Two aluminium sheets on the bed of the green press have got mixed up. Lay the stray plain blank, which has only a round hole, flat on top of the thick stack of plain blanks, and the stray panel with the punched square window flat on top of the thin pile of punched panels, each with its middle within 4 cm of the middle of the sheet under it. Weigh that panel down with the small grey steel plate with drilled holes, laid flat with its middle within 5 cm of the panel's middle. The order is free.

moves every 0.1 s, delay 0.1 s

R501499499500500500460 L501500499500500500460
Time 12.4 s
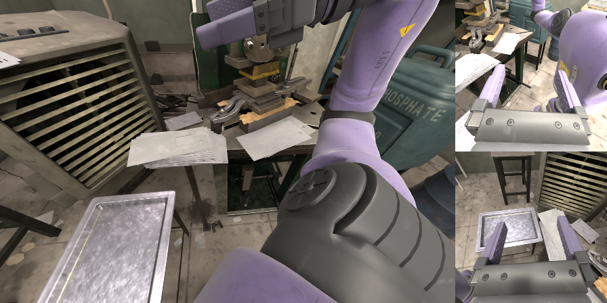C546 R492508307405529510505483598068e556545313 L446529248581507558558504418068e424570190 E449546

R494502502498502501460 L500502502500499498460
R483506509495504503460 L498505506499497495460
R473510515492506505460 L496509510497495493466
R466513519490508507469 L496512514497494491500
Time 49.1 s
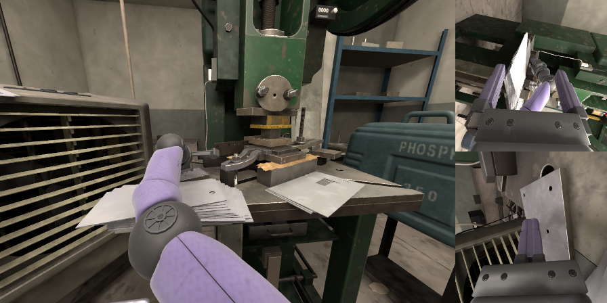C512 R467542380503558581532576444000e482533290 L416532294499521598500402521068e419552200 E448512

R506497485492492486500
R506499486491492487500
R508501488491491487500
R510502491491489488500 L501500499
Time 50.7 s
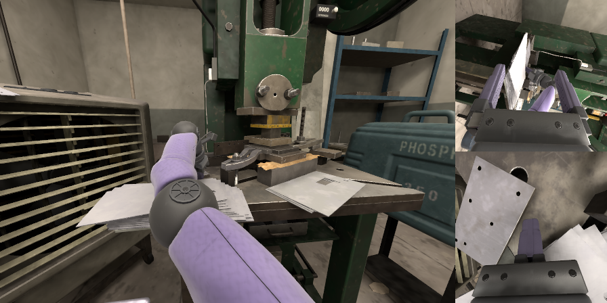C512 R477549374507582557593515466000e487529295 L416532294499521598500402521068e419552200 E448512

R499500512505493499500
R499499514506493499500
R500500515507493499500
R500500512507493499500
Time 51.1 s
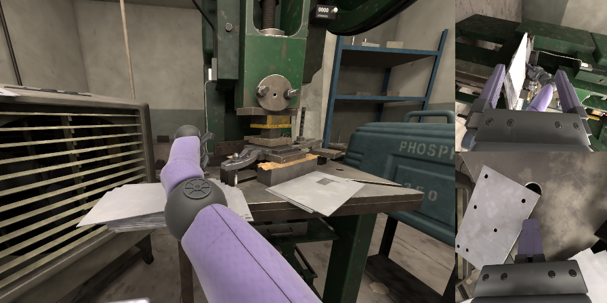C512 R476549380502577564596516477000e490530299 L416532294499521598500402521068e419552201 E448512

R501500509506494499500
R501501505
R502501501501499500500
R502502499
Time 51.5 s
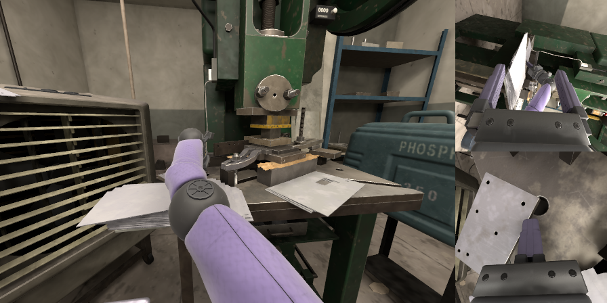C512 R475549383499573568597516484000e490530299 L416532294499521598500402521068e419552201 E448512

hold
R502502499 L502499499
R501502502502499500500
R501502506503498501500
R501502509504498502500
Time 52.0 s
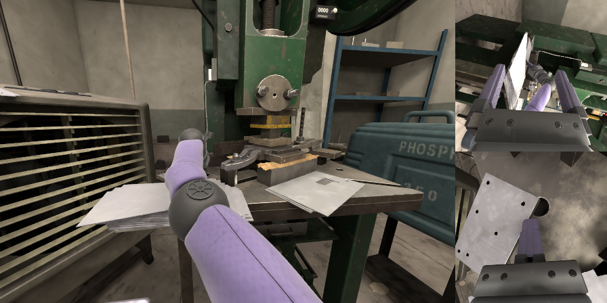C512 R475549384498572570598516486000e491531300 L416532294499521598500402521068e419552201 E448512

R501502511506497502500
R501502510506497501500
R501502508504498501500
hold
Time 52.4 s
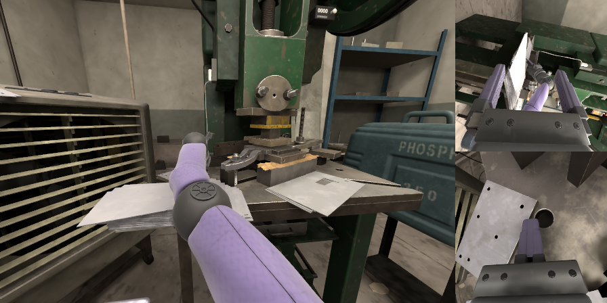C512 R475548389494566575598519491000e492532301 L416532295499521598500402521068e419552201 E448512

hold
hold
hold
R502497496501503504500
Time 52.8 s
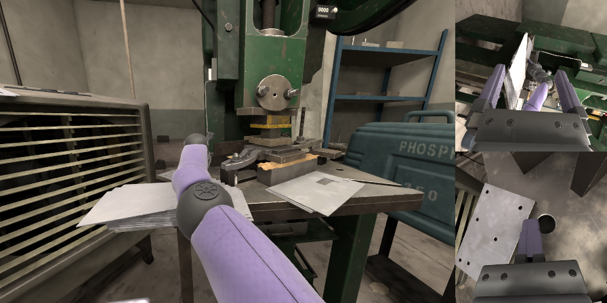C512 R475549390493566575598520492000e492532301 L416532294499521598500402521068e419552201 E448512

R502492493502506508500e492497491
R500487489502508511500e491493489
R496486488502508513500
R488488489501507515500
